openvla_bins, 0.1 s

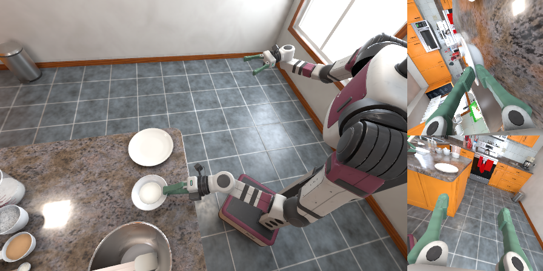R 246 -371 965, -94 33 -3, -30 -82 48, 100. L -130 199 656, -96 19 19, 26 51 82, 2. Camera 761, 9 -55 -83

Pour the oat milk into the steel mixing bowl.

128 128 128 128 128 128 255 129 126 116 130 127 127 0
